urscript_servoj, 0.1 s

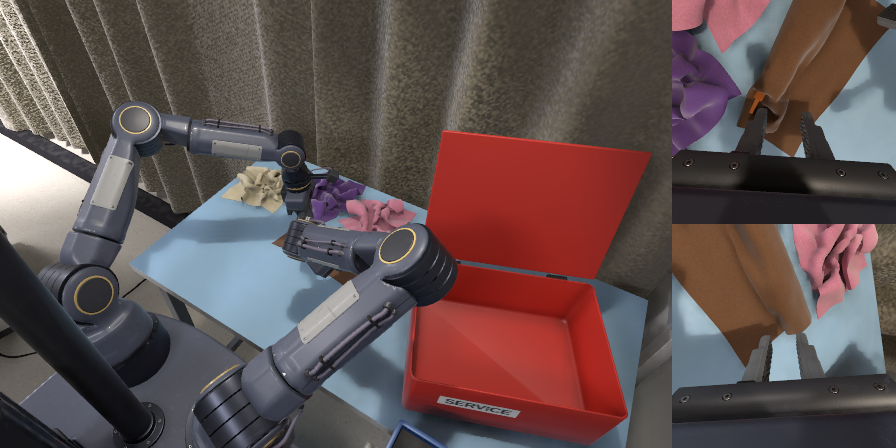R joints 15 49 45 118 -110 65 31, 510 -120 59, 60 -16 -78, 70 -36 61, 26. L joints 7 58 46 79 -55 69 -16, 547 33 77, 5 -12 -99, -92 -40 1, 37. Torso joints 515. Base. Camera -66 -451 868, 59 38 -72, 54 -84 0
servoj([0.2634, 0.8533, 0.7792, 2.0601, -1.9148, 1.1344, 0.5472]) # right
rq_move(194) # right
servoj([0.1255, 1.0083, 0.7971, 1.3791, -0.9671, 1.2104, -0.2816]) # left
rq_move(169) # left
set_torso([0.515])
set_base([0.000, 0.000, 0.0000])

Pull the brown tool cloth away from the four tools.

servoj([0.2400, 0.8707, 0.8103, 1.9813, -1.7411, 1.2035, 0.5426]) # right
servoj([0.1254, 0.9649, 0.7688, 1.4322, -0.9553, 1.1925, -0.1385]) # left
rq_move(179) # left
set_torso([0.516])
set_base([0.000, 0.000, 0.0001])
